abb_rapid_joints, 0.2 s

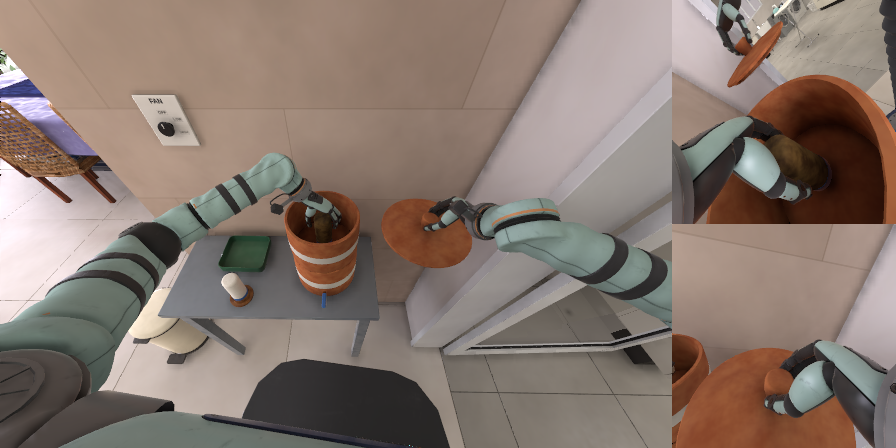R joints 42 66 -41 131 62 -79 125, 458 -162 372, 18 54 -82, 95 -32 0, 27, tips 12 19 105, 17 60 105, 2 57 105. L joints 54 39 -45 81 111 -82 -22, 507 102 267, 0 1 -100, -10 99 1, 58, tips 13 -4 105, 18 -75 106, 3 -74 105. Torso joints 350. Base. Head 7 47. Camera 91 10 758, 65 8 -76, 12 -99 0
T_ROB_R: MoveAbsJ [41.9,65.6,-41.0,131.0,61.5,-79.0,125.2], vmax, fine, tool0;
T_ROB_R: g_MoveTo 27.4;
T_ROB_R: Set_thumb [11.6,18.7,104.6];
T_ROB_R: Set_index [17.0,60.0,105.0];
T_ROB_R: Set_middle [2.2,57.3,105.4];
T_ROB_L: MoveAbsJ [53.8,38.6,-45.4,80.8,110.9,-82.1,-22.1], vmax, fine, tool0;
T_ROB_L: g_MoveTo 57.8;
T_ROB_L: Set_thumb [12.8,-4.1,104.7];
T_ROB_L: Set_index [17.9,-74.7,105.6];
T_ROB_L: Set_middle [3.3,-74.3,105.3];
Set_torso [350.5];
Set_base [0.0,0.0,0.0];
Set_head [7.0,47.0];

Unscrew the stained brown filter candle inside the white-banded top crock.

T_ROB_R: MoveAbsJ [42.0,65.9,-40.8,131.3,62.0,-79.2,125.4], vmax, fine, tool0;
T_ROB_R: g_MoveTo 12.9;
T_ROB_R: Set_thumb [14.6,41.6,97.7];
T_ROB_R: Set_index [16.8,46.9,101.6];
T_ROB_R: Set_middle [3.3,47.4,101.5];
T_ROB_L: MoveAbsJ [59.2,33.4,-46.2,67.4,126.6,-98.7,-42.6], vmax, fine, tool0;
T_ROB_L: g_MoveTo 53.0;
T_ROB_L: Set_thumb [12.8,-8.1,104.7];
T_ROB_L: Set_index [17.9,-71.7,105.6];
T_ROB_L: Set_middle [3.3,-70.3,105.3];
Set_base [0.0,-0.1,0.0];
